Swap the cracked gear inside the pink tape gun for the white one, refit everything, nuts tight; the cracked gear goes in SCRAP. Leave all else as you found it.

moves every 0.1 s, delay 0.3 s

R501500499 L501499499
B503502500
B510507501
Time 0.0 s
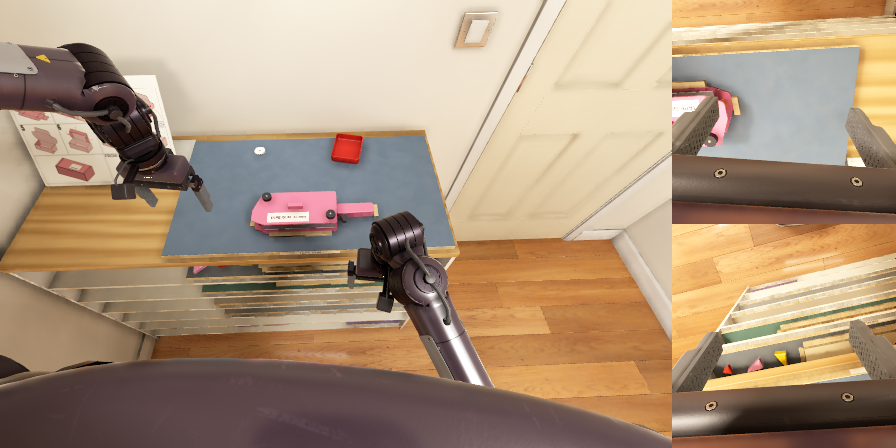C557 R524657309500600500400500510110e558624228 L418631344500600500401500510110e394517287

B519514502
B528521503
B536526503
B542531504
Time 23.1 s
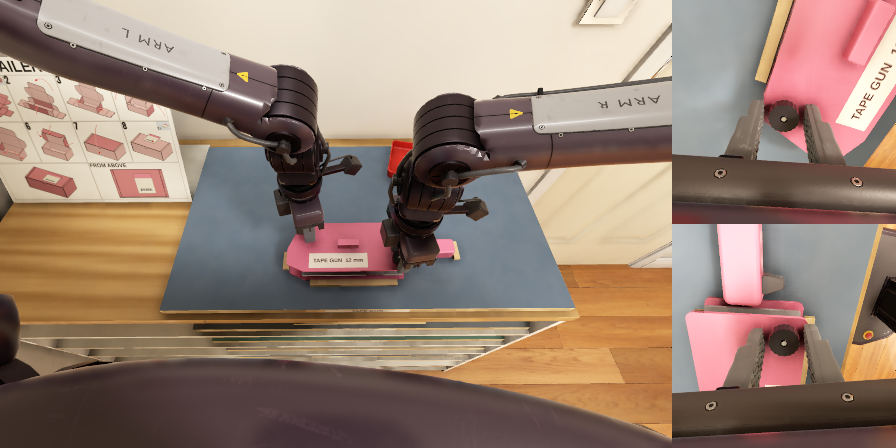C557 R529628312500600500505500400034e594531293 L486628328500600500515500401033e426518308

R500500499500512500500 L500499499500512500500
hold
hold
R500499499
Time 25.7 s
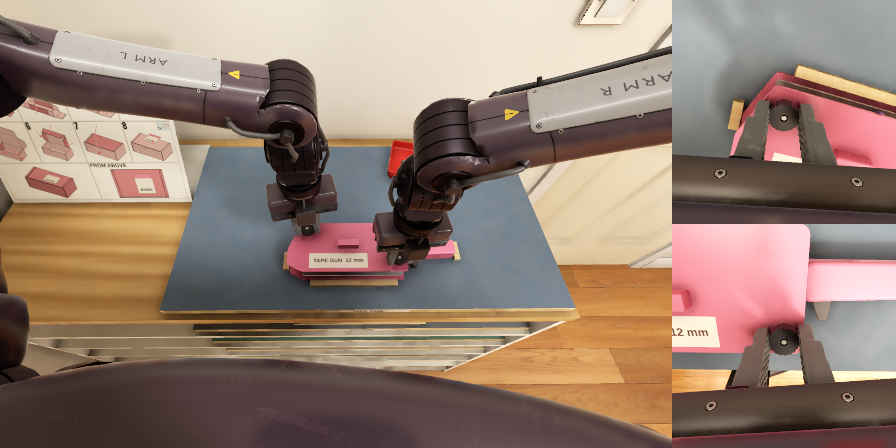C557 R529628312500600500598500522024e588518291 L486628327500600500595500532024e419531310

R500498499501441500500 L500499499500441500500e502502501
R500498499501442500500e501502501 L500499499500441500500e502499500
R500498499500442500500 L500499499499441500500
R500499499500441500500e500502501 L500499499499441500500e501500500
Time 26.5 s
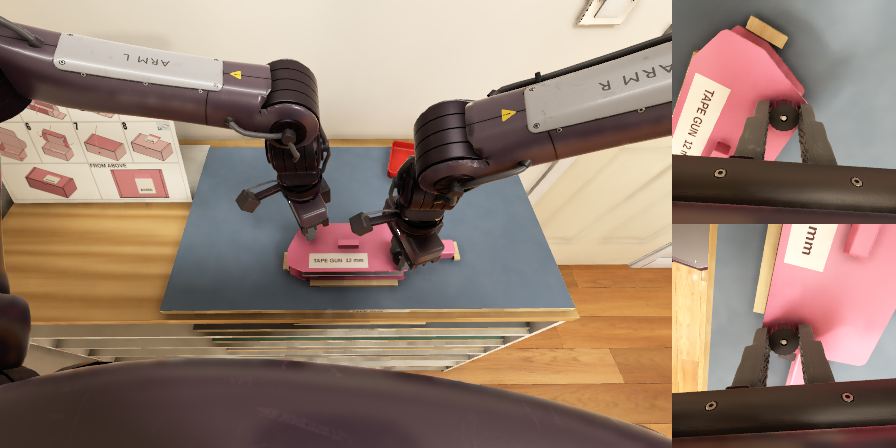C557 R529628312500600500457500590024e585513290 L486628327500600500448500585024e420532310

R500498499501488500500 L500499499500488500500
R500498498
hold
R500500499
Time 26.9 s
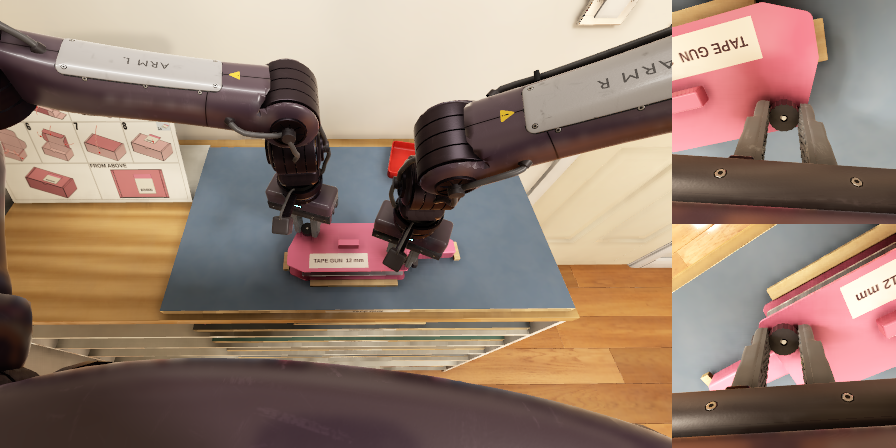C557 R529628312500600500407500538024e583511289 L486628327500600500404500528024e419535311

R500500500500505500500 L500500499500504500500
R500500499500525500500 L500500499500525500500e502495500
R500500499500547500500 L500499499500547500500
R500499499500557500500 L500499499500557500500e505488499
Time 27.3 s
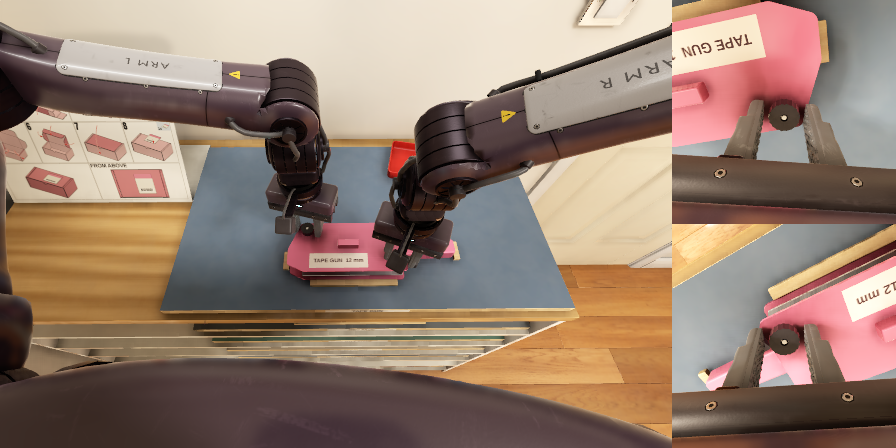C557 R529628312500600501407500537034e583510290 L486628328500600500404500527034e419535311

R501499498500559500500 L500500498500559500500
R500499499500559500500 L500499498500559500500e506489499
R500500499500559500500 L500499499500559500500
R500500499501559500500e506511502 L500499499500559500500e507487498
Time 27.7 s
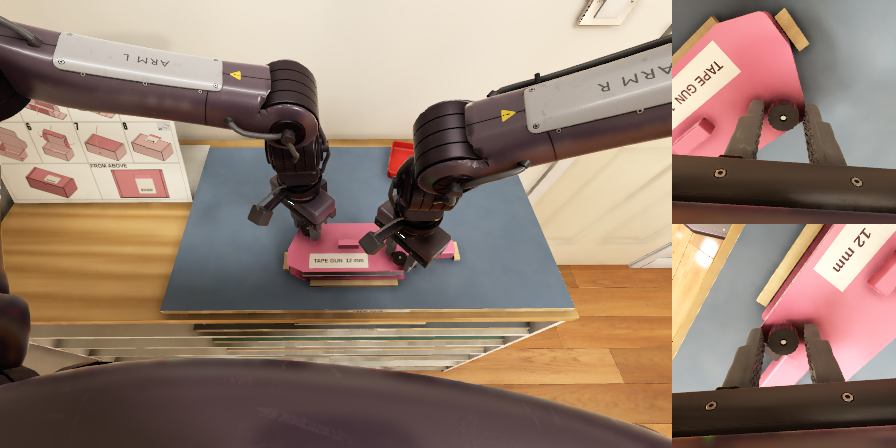C557 R529628312500600500443500582034e586514291 L486629328500600500435500576034e420531310

R500500499501559500500 L500499499500559500500
R500499499500559500500 L500499499501559500500e507487498
R500499499500559501500 L500499499501559500500
R500499499500558500500 L500499499500559500500e509487497
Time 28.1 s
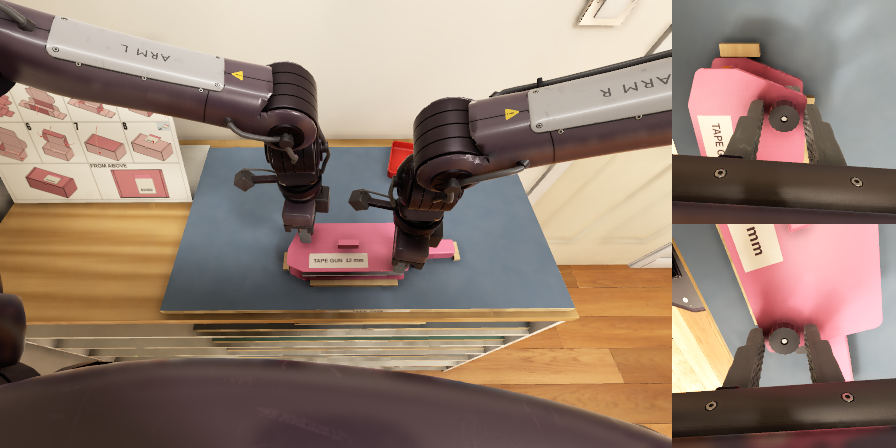C557 R529628312500600500529500596034e589520292 L486628327500600500519500598034e422526309

R500500498500558500500e503511502 L500499499500558500500
R500500499500559500500 L500499499500558500500e504495499
R500499499500559500500 L500499498500559500500
R499499499500559500500 L499500499500559500500e500502501
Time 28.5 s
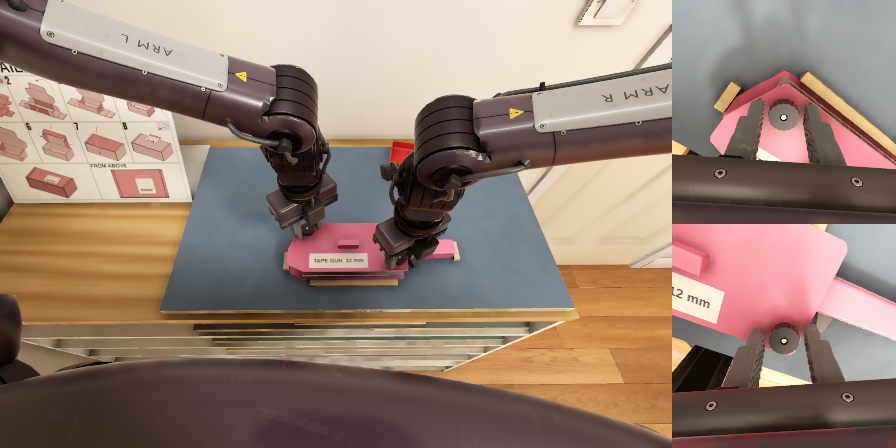C557 R529628312500600500596500527034e593526292 L486628328500600500593500536034e426518308

R499499499500559500500e501509502 L500499499500559500500
R500500499500559500500e498498501 L500500499500559500500e500502501
R500500499500559500500 L500499499501559499500
R499499499500558500500e500503501 L499499499500559499500e499501500
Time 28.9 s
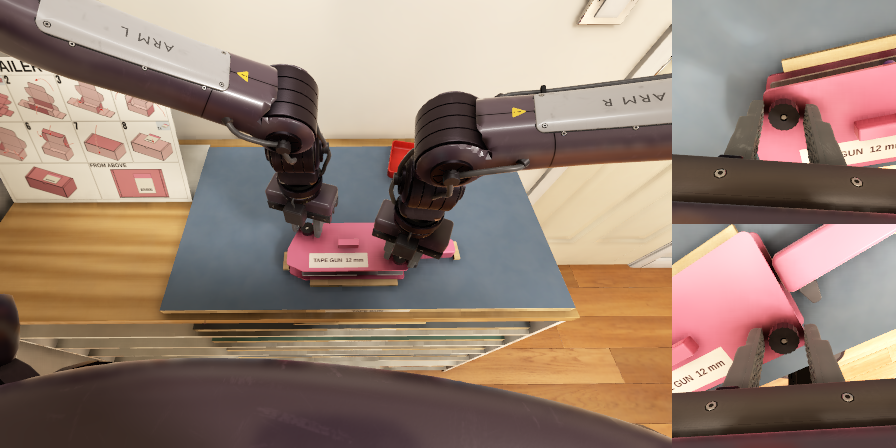C557 R529628312500600500587500451034e594530293 L486628328500600500592500460034e426518308

R500499499500558500500e498497501 L499499499500559500500e502500500
R500499499500559500500 L500500499500558500500e501503502
R500499499500555500479 L500499499501554500479
R500500499500534500500 L500499499500534500500e502500500
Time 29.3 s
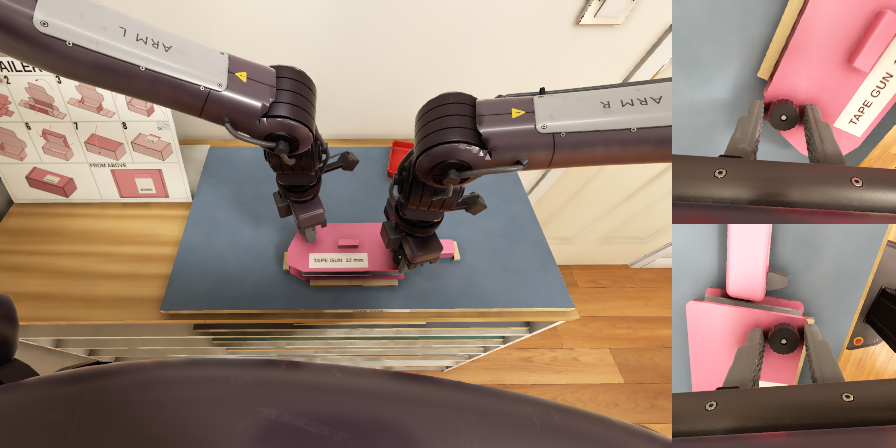C557 R529628312500600500516500401034e595531293 L486628328500600500526500403034e426517307

R500500498500512500500e497500501 L500499499500512500500
L500500499
hold
hold
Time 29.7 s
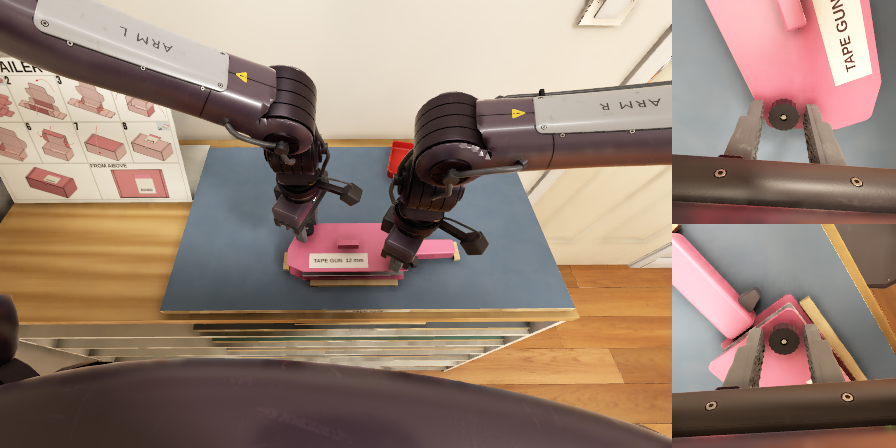C557 R529628312500600500445500416030e595533293 L486628328500600500454500411034e426517307

R500499499500496500500 L500500499500496500500
R500499499500475500500 L500500499500475500500
R500499499500452500500 L500500499500453500500
R500499499500443500500e494490500 L500500499500443500500
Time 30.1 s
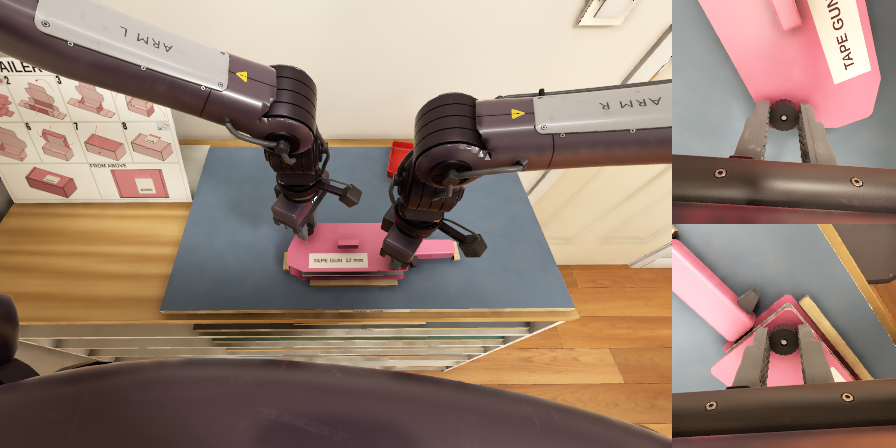C557 R529628312500600500444500417024e595532293 L486628328500600500453500412024e426517307

R499499499501442500500 L500500499500441500500
R499499499501441500500 L500500499500441500500e494512503
R500499498500441500500e493486499 L500500499500441500500
R500499498501441500500 L500500499500441500500
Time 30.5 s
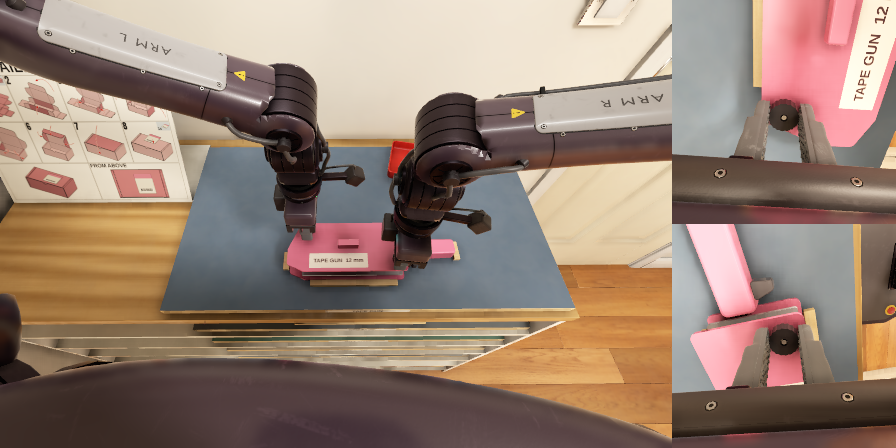C557 R529628312500600500511500401024e594528292 L486628328500600500522500402024e423523309

R500499498501441500500 L500500499500441500500
R500499498500441500500 L500500499500441500500
R500499498500441500500e492488499 L500500499500441500500e497511502
R500499498500441500500 L500500499500441500500
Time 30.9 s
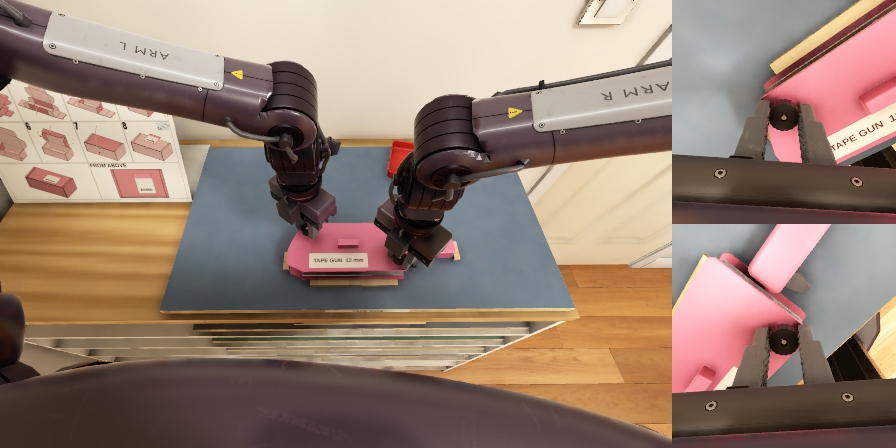C557 R529628312500600500584500446024e591522292 L486628327500600500590500456024e421528310

R500499498500441500500 L500500499500441499500e500501500
R500499498500441500500 L500500499500441499500
R500499498500441500500e489486498 L500500499500441500500e501500500
R500499498500441500500e492490499 L500500499500441500500e502498500
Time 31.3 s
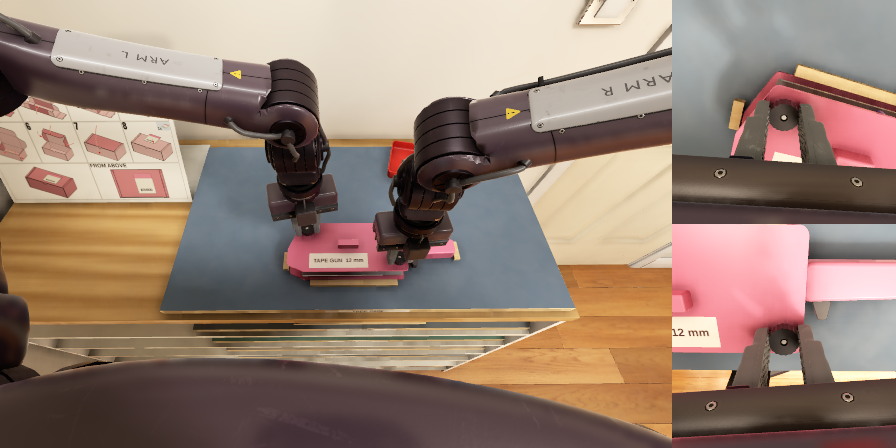C557 R529628312500600500595500533024e588517291 L486628328500600500591500543024e419531310

R500499498500441500500e497498501 L500500499500441500500
R500499499500441500500 L500500499500441500500e501501501
R500499499500441500500e499501501 L500500499500441500500e500500500
R500499499501441500500e501503501 L500500499500441500500e501501500
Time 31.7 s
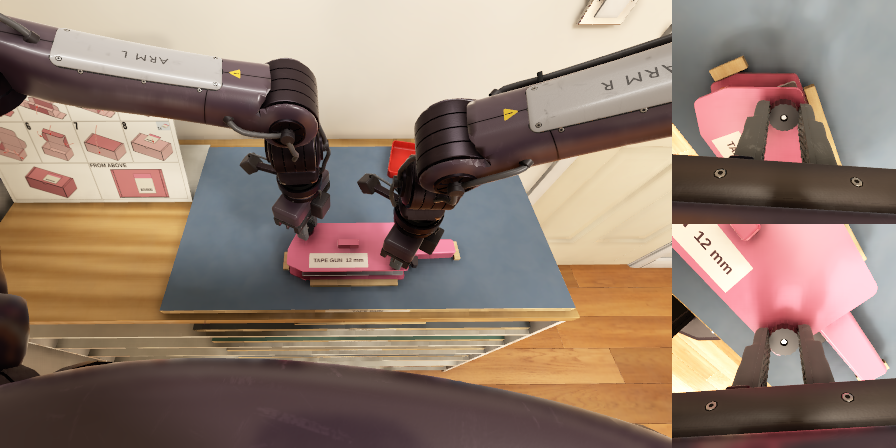C557 R529628312500600500544500590024e585513290 L486628328500600500534500594024e420531310

R500499499501441500500e502504501 L500500499500441500500e501500500
R500499499501441500500 L500500499500441500500
R500499499500445500510 L500500499500445500510e497507501
R500499499500466500500 L500500499500466499500
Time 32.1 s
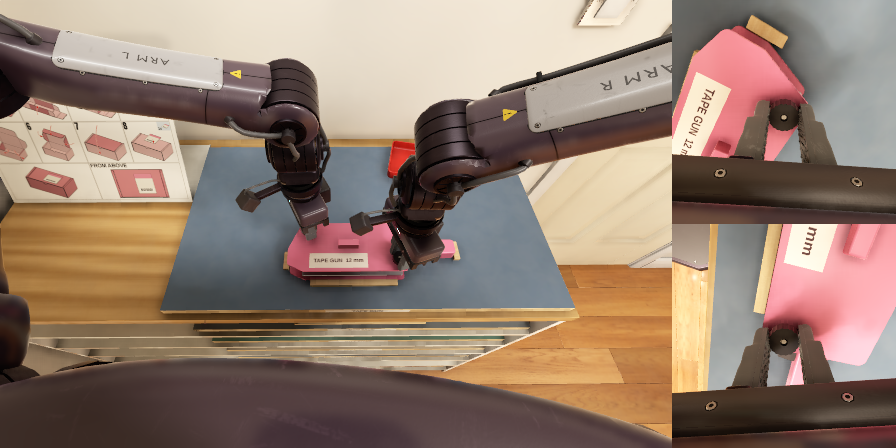C557 R529628312500600500457500590024e585513290 L486628328500600500448500585024e419532310

R500499499501488500500 L500500499500488500500
hold
hold
hold
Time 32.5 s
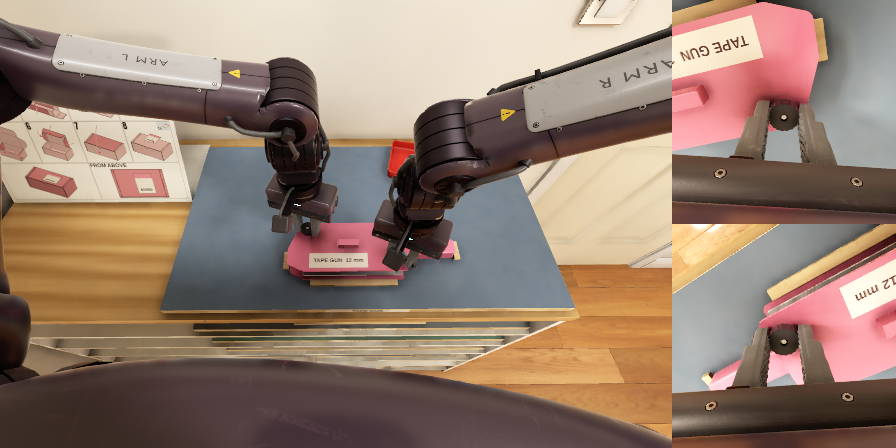C557 R529628312500600500407500538028e583511290 L486628328500600500404500528024e419533311

hold
hold
hold
R500499499500524500500 L500499499500524500500
R500499499500548500500 L500499499500548500500
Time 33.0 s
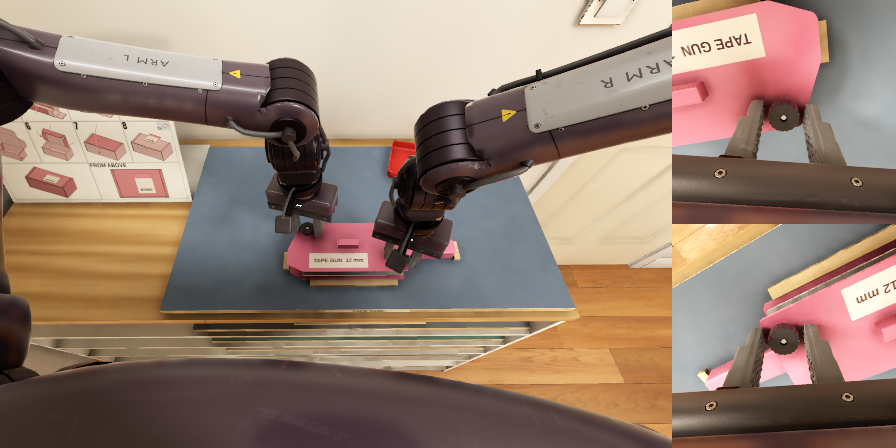C557 R529628312500600501407500536034e583511289 L486628328500600500404500526034e419533311

R500500499500556500500 L500499498500556500500e504489499
R500500499500557500500 L500499499500557500500
R500499499500557501500 L500499499500557500500e506488499
R500499499501557501500 L500500499500557500500
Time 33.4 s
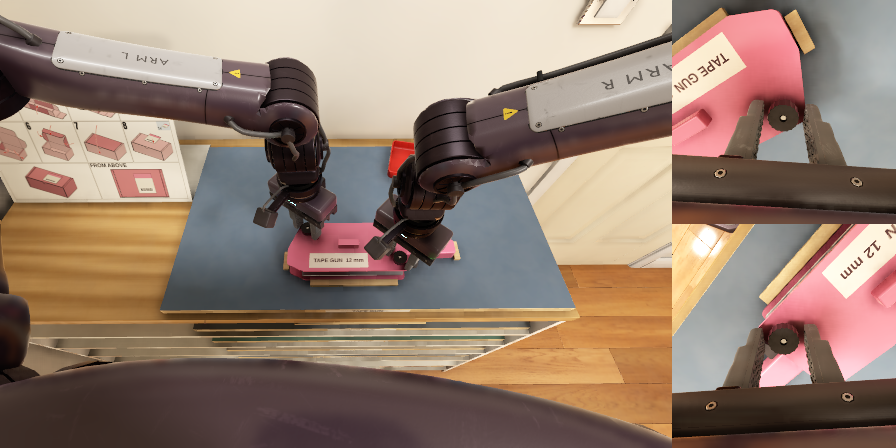C557 R529628312500600500433500574034e585513290 L486628327500600500425500567034e419532310

R500500499500557500500 L500500499501557500500e506488498
R500500499500557500500e503512503 L500499499501557499500
R500499499500557500500 L500499499500557500500
R500499499500556500500 L500499499500557500500
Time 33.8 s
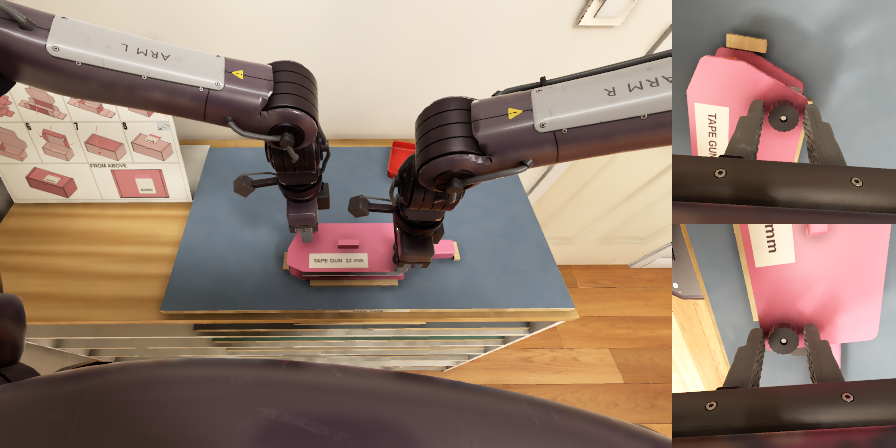C557 R529628312500600500524500597034e590521291 L486628328500600500514500599034e422525309

R500500499500556500500e504511502 L500500499500557500500e509488498
R500500499500557500500 L500499499500557500500
R500499499500557500500 L500499499501557500500
R499499499500557500500e503510502 L500499498501556500500e502498500
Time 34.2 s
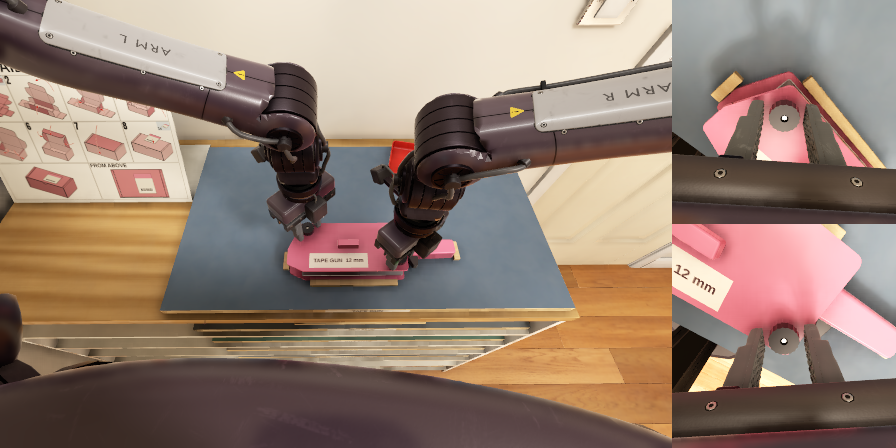C557 R529628312500600500584500554034e592525292 L486628328500600500578500562034e424522309

R500500498500557500500 L499499498500556500500e500502501
R500500499500557500500 L499500499500557500500e501502501
R500499499500557500500e498499501 L500500500500557500500e501500500
R500499499500557500500 L500499499500557500500e501501501
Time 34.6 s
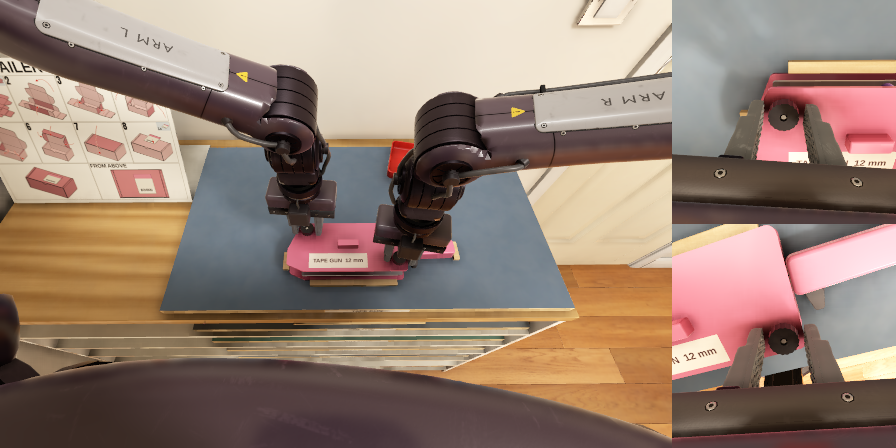C557 R529628312500600500596500471034e594529293 L486628327500600500598500481034e426518308

R499499499500557500500e499503501 L500499499500557500500e500501501
R499500499500553500466e497497501 L500499499500553500466e500502501
R500500499500532500500 L500499499500533500500
R500499499500511500500
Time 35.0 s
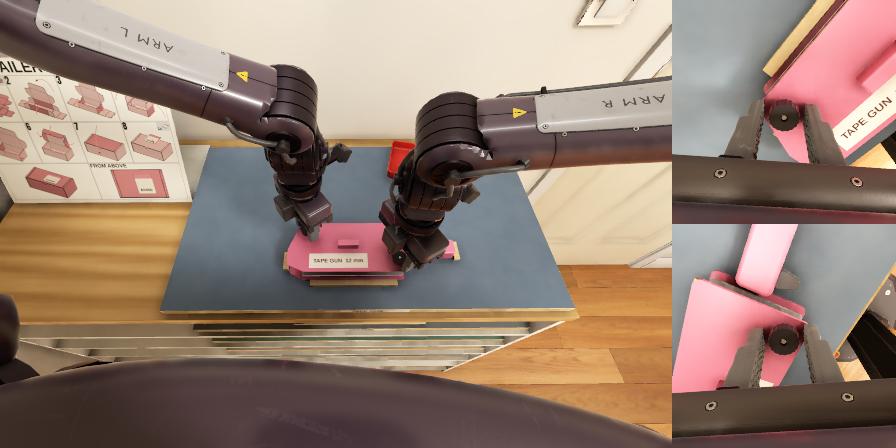C557 R529628312500600500539500408034e595531292 L486628328500600500549500413034e426518308

hold
hold
hold
R500499499500496500500 L500500499500496500500
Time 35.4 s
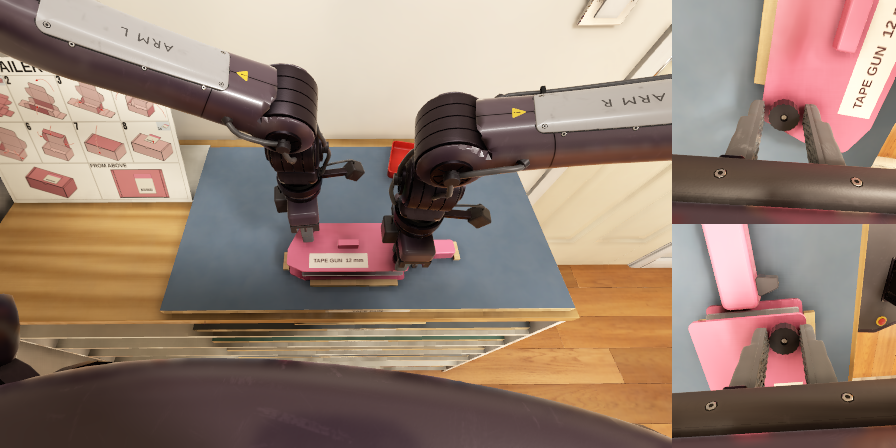C557 R529628312500600500500500400024e594530292 L486628328500600500511500401024e426518308

R500499499500476500500 L500500499500476500500
R500499499500454500500e494490500 L500500499500455500500
R500499499500445499500 L500500499500445500500
R500499499501444500500 L500500499500443500500
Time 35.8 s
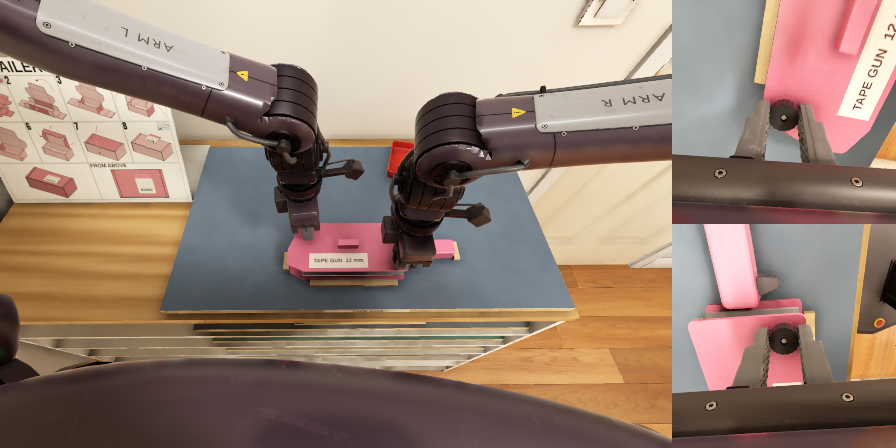C557 R529628312500600500516500401024e594529293 L486628328500600500527500404023e425519308

R500499499500443500500e494489499 L500500499500443500500e495512503
R500499499500443500500 L500500499500444500500
R500499499501443500500 L500500499500443500500
R500499499500443500500e492487499 L500500499500443500500
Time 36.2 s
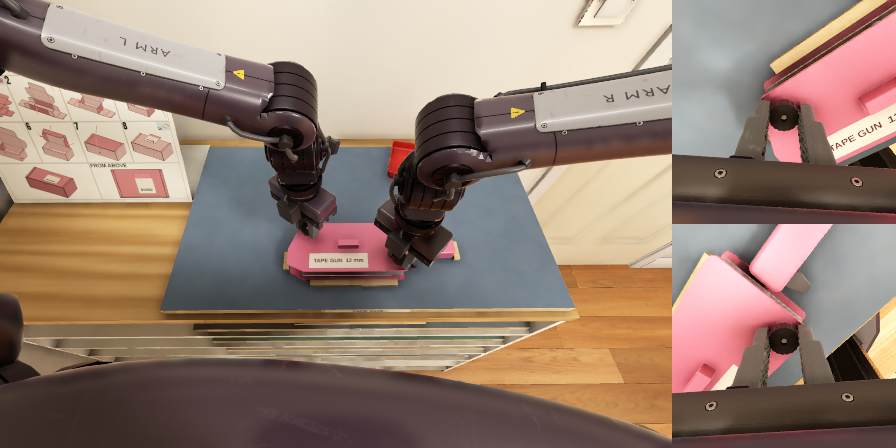C557 R529628312500600500578500438024e593526292 L486628328500600500585500447023e423524309

R500499499500443500500 L500500499500443500500
R500499499501443500500 L500500499500443500500e498510502
R500499499500443500500 L500500499500443500500
R500499499500443500500e490487498 L500500499500443500500e501500500
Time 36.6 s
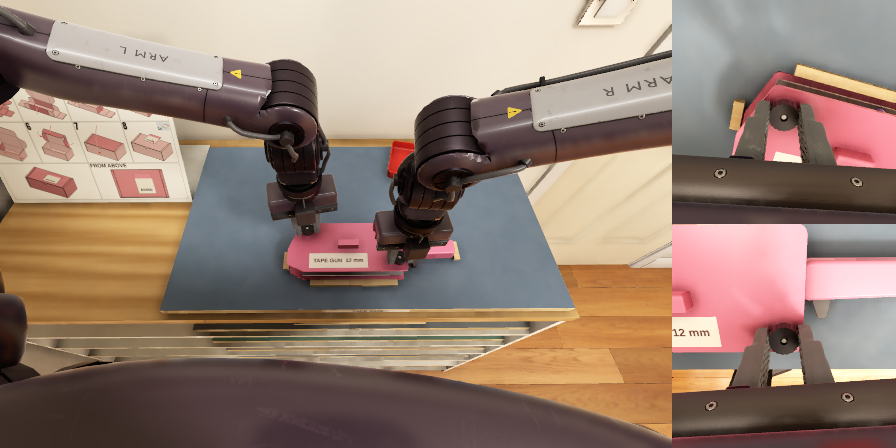C557 R529628312500600500598500520024e590520291 L486628328500600500595500530023e420529310

R500499499500443500500 L500500499500443500500
R500499499500443500500e496497500 L500500499500443500500e501499500
R500499499500443500500 L500500499500443499500e501498500
R500499499500443500500e501503502 L500500499500443500500
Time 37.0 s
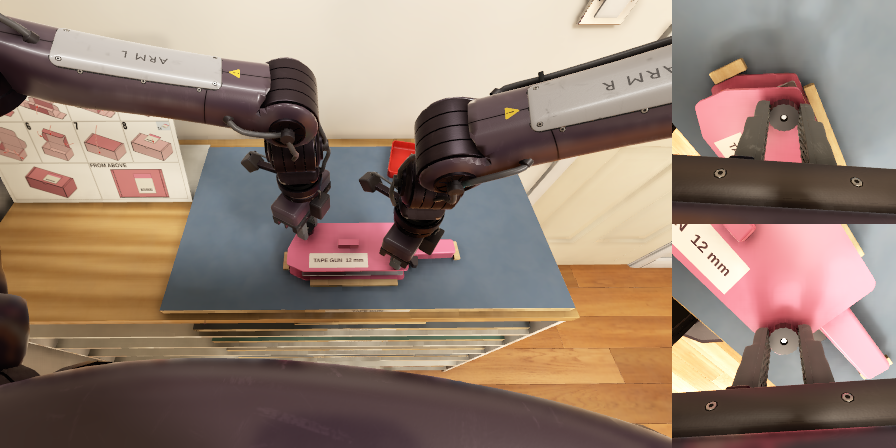C557 R529628312500600500548500588024e586514290 L486628328500600500539500592023e419531310

R500499499500443500500 L500500499500443500500e501501501
R500499499500444500500 L500500499500443500500e501498500
R500499499501443500500 L500500498500444500500
R500499499500447500500 L500499498500447500500
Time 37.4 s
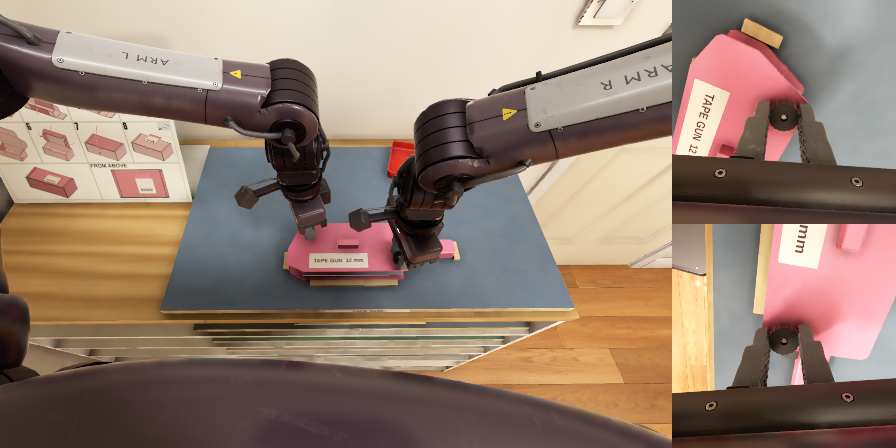C557 R529628312500600500464500593024e585513290 L486628328500600500455500589023e419532311

R500496499500467500500 L500496499500467499500
R500493499 L500493499500489500500
R500494498 L500494499500498500500
hold
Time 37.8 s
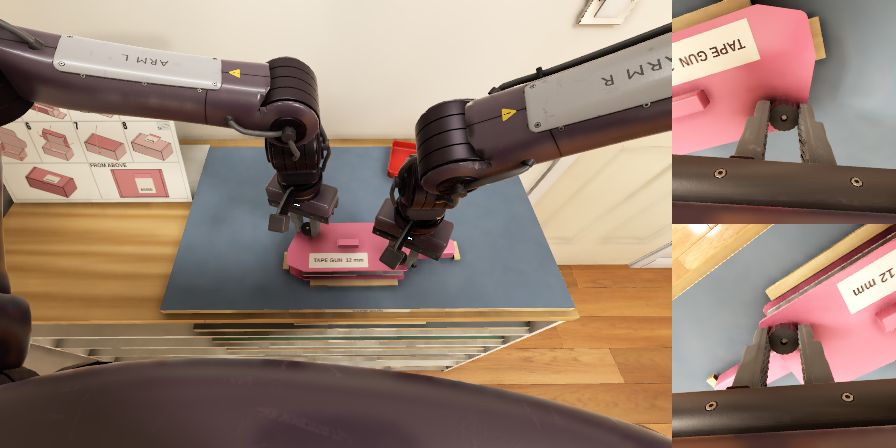C557 R529627312500600500408500540024e582509289 L486628327500600500405500530023e419534311

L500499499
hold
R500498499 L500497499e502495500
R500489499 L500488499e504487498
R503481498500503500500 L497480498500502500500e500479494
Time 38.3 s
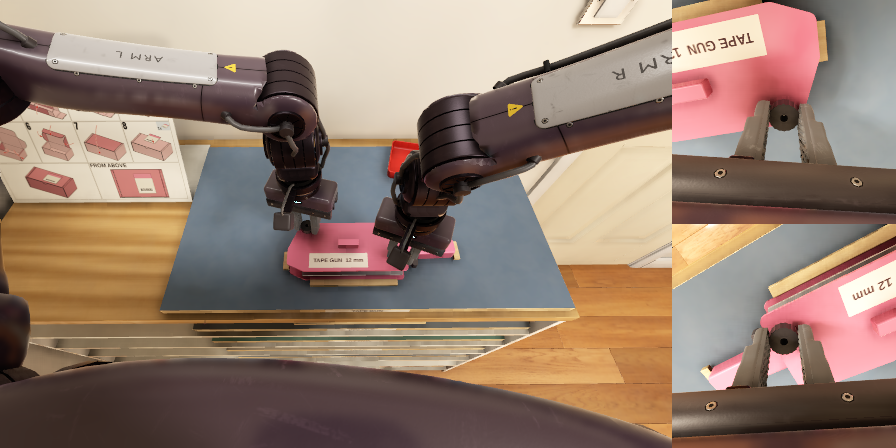C557 R529626312500600500407499537024e582507288 L486626328500600500403500526023e418534310

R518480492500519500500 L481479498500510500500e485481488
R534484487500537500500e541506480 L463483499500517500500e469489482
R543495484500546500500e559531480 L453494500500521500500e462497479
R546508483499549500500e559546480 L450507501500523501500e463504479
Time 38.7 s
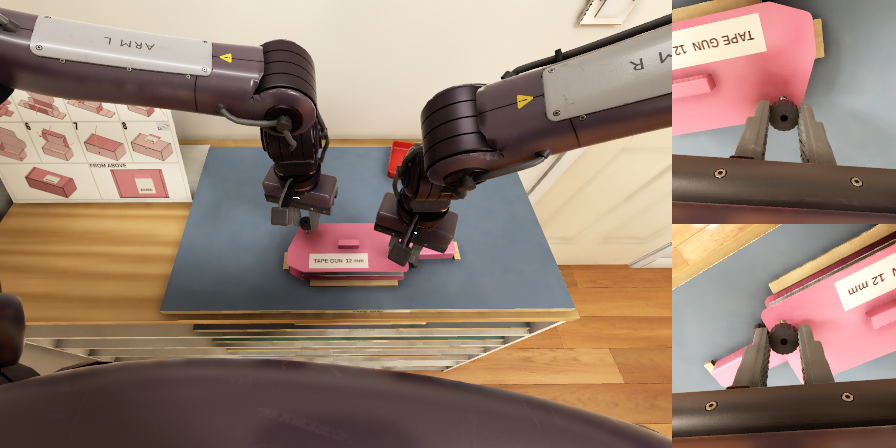C557 R530621312500600500408500538024e584505285 L485622327500600500404500527024e418528309

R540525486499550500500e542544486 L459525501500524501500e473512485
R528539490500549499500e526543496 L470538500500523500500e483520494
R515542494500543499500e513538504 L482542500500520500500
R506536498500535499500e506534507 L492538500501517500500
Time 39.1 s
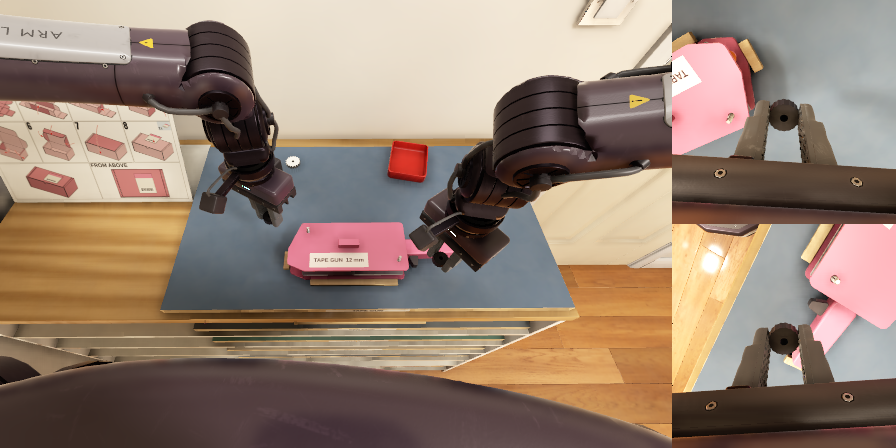C557 R547619306499600500449499586024e607516276 L466619328501600500416501555024e402526300

R502526499501520500500e503525505 L498526499501510500500
R501516498 L500515498
R500507498500501500500 L500507498
R499501498500500500500
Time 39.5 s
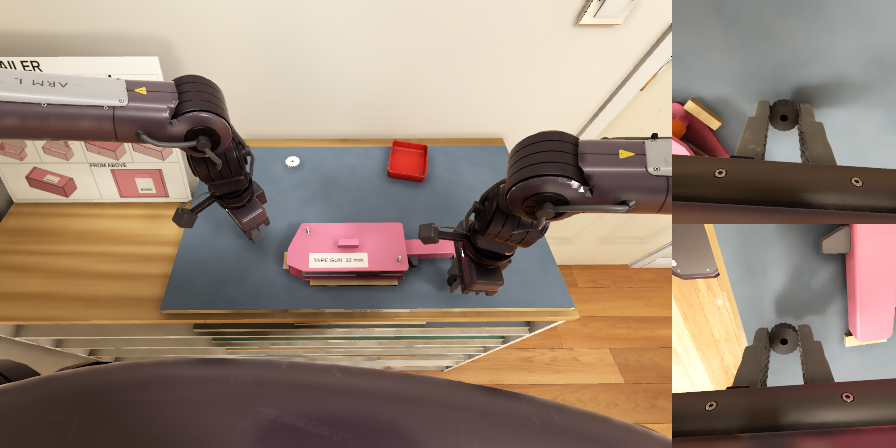C557 R555636303500600500512500599024e614533276 L458636328500600500437501578023e398534299

hold
hold
R499501499500500500510 L500500499500500500510
hold
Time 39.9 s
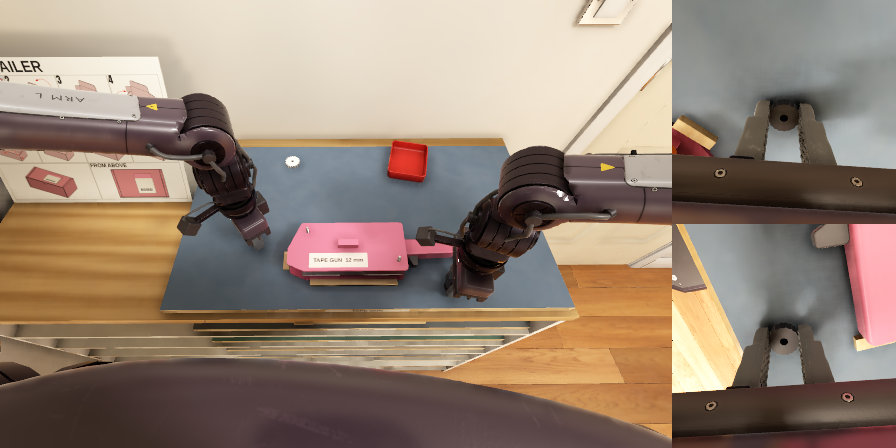C557 R555640303500600501519499598024e615536276 L457640328501600500439500579023e398536300

hold
hold
R499499499500499500500
hold
R500494499 L500494499500501500500
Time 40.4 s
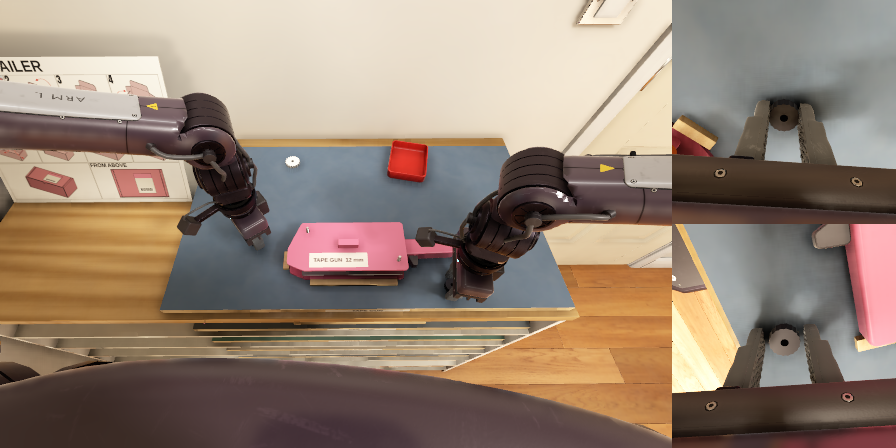C557 R555641303500600501519499598034e614536277 L457640328500600500439500579024e398536300

R500487499 L500484499500503500500
R497476500500507500500 L500475499500514500500
R493463501500520500500 L500470499500533500500
R483458504500529500518 L500470499500541500500
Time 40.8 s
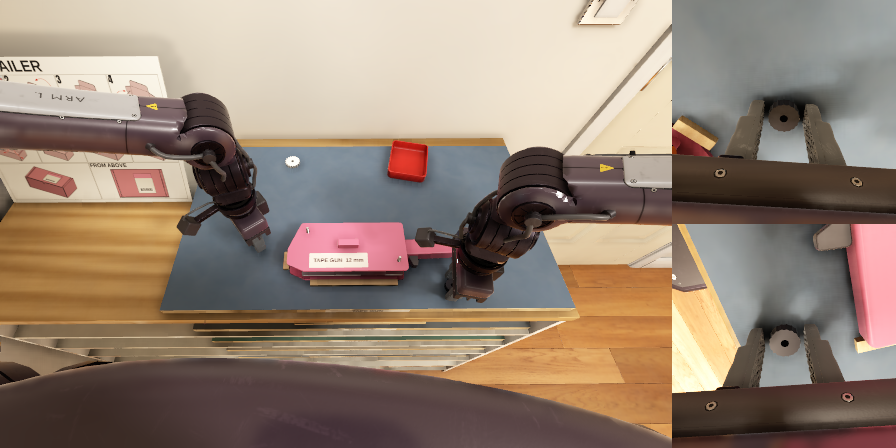C557 R555640303500600500518500598034e615536276 L457640328500600500440500580033e398535299

R470462509500533500500e478475517 L499474499500537500500e501483495
R459472513499534500500e465473527 L499483499500525500500e502487497
R452483516500534500500e459483532 L499493500500511500500
R449492516500534500500e457495533
